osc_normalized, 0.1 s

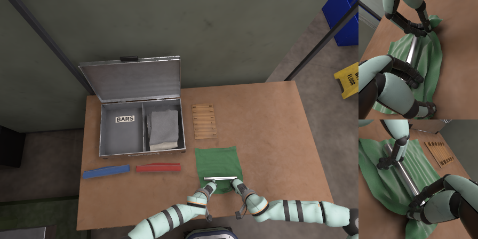R 505 -56 880, 0 0 -100, 96 28 0, 0, tips 14 36 105, 18 47 105, 2 39 105. L 503 60 862, 0 1 -100, -66 75 1, 36, tips 12 -15 105, 18 -63 105, 3 -63 105. Base. Camera 491 205 1891, 34 -4 -94, -9 -100 0

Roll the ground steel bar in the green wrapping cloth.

[0.000, 0.000, 0.000, 0.000, 0.000, 0.000, 1.00, 0.000, 0.000, 0.000, 0.000, 0.000, 0.000, 0.000, 0.000, 0.000, 0.000, 0.000, 0.000, 0.000, 0.000, 0.000, 0.37, 0.000, 0.000, 0.000, 0.000, 0.000, 0.000, 0.000, 0.000, 0.000, 0.000, 0.000, 0.000]
